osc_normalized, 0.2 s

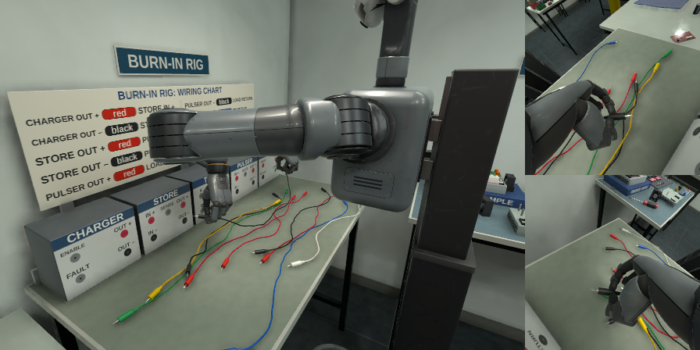R 474 -330 101, 36 -16 -92, -90 -32 -29, 0, tips 17 34 107, 25 55 108, 6 45 63, -14 43 56. L 475 170 98, 37 13 -92, 88 -37 30, 0, tips 14 -37 106, 25 -57 108, 6 -45 64, -14 -42 57. Base. Camera -53 717 495, 49 -80 -33, -85 -52 0

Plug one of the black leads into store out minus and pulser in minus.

[0.028, 0.155, 0.016, 0.060, -0.062, 0.218, 1.00, 0.000, -0.012, 0.009, 0.000, 0.000, 0.000, 0.000, 0.000, 0.000, 0.000, 0.000, 0.000, 0.029, -0.036, 0.021, -0.068, -0.068, -0.206, 1.00, 0.000, 0.000, 0.000, 0.000, 0.000, 0.000, 0.000, 0.000, 0.000, 0.000, 0.000, 0.000, 0.000, 0.000, 0.000]
